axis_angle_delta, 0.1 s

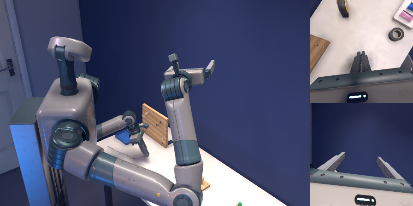R 534 0 780, 38 92 -7, 91 -36 21, 128. L 358 364 63, 37 -9 -92, -23 -97 0, 6. Camera 333 -1094 1237, 4 87 -49, 100 -4 1

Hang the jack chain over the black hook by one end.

right position: 0.0 0.0 0.0; rotation: 0.01 -0.99 -0.11 0.1
left position: 0.4 3.2 5.4; rotation: 0.04 0.01 1.00 5.3; gripper: 0.0
